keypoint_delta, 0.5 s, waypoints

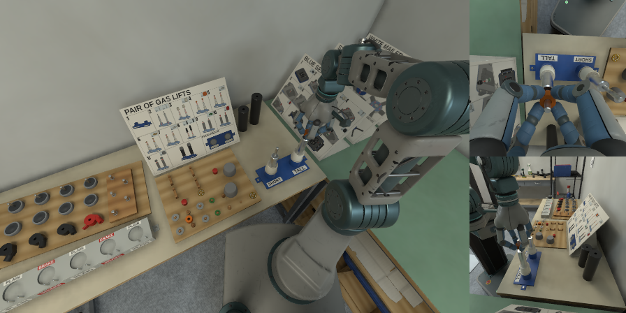R 266 566 475, 0 100 -1, -96 0 27, 20, tips 0 -20 157, 20 0 157, 0 20 157, -20 0 157. Base. Head 1 57. Camera 788, 0 84 55, 100 0 0

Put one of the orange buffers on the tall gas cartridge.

R500516500496500502504500500t500499500i501500500m500502500r498500500 B500500500 E500500
